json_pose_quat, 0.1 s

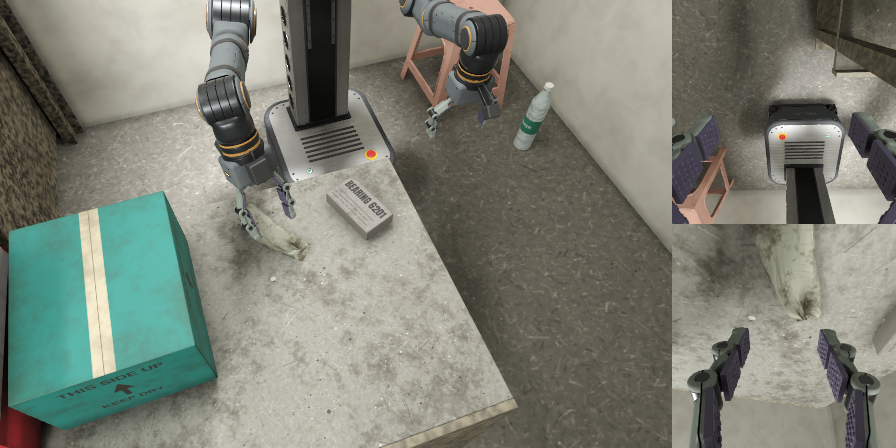R 723 -338 868, 37 12 -92, -34 94 -1, 61. L 596 96 829, 0 0 -100, 0 -100 0, 106. Camera 1212 -388 1590, -52 18 -84, 32 95 1
{"right": {"position": [0.723, -0.338, 0.868], "rotation": [0.195, -0.169, 0.966, 0.030], "gripper": 0.061}, "left": {"position": [0.596, 0.096, 0.829], "rotation": [0.001, -1.000, 0.000, 0.001], "gripper": 0.106}}

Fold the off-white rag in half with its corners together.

{"right": {"position": [0.694, -0.356, 0.871], "rotation": [0.136, -0.170, 0.976, 0.023], "gripper": 0.094}, "left": {"position": [0.597, 0.096, 0.828]}}
